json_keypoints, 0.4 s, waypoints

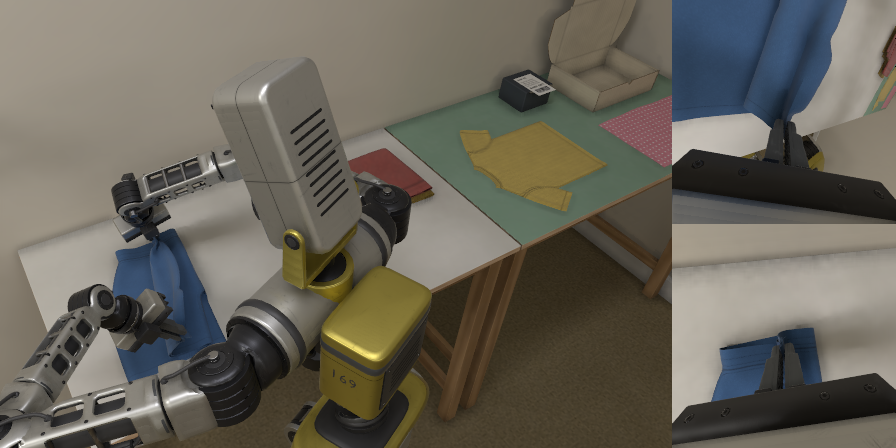R 596 -115 52, 25 -36 -90, -39 -89 25, 5. L 324 75 83, -26 -58 -77, -31 -71 64, 4. Base. Camera -341 577 1100, 39 -63 -67, -83 -56 4
{"right": {"points": [566.0, -72.4, 160.3, 600.5, -104.3, 49.2, 590.8, -126.5, 55.3]}, "left": {"points": [354.6, 145.0, 175.5, 320.1, 66.5, 90.7, 327.5, 83.6, 75.3]}, "base": [0.0, 0.0, 0.000]}

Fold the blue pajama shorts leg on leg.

{"right": {"points": [554.7, -98.9, 185.1, 587.9, -133.2, 74.6, 580.1, -151.0, 79.5]}, "left": {"points": [330.1, 90.8, 226.9, 296.1, 13.4, 141.1, 302.2, 27.5, 128.3]}}
